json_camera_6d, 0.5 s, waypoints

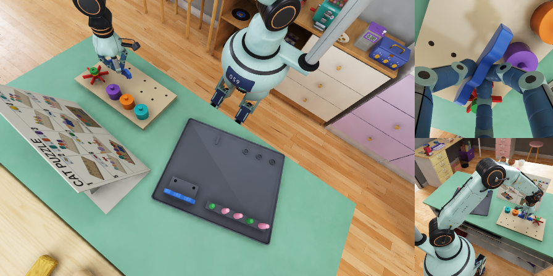R -341 -266 704, -15 41 90, -54 73 -42, 7, tips 0 -18 146, 6 5 145, -7 5 144. Base. Camera 688, 14 -41 -90
{"arm": {"position": [-0.341, -0.266, 0.704], "rotation": [0.829, 0.548, -0.108, -0.538, 0.730, -0.421], "gripper": 0.007, "thumb": [0.000, -0.018, 0.146], "index": [0.006, 0.005, 0.145], "middle": [-0.007, 0.005, 0.144]}, "base": [0.000, 0.000, 0.000]}

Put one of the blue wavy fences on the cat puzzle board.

{"arm": {"position": [-0.392, -0.313, 0.766], "rotation": [0.815, 0.568, -0.116, -0.559, 0.718, -0.415], "gripper": 0.000, "thumb": [0.000, -0.005, 0.139], "index": [0.001, -0.006, 0.139], "middle": [-0.005, -0.002, 0.141]}, "base": [0.000, 0.000, 0.000]}
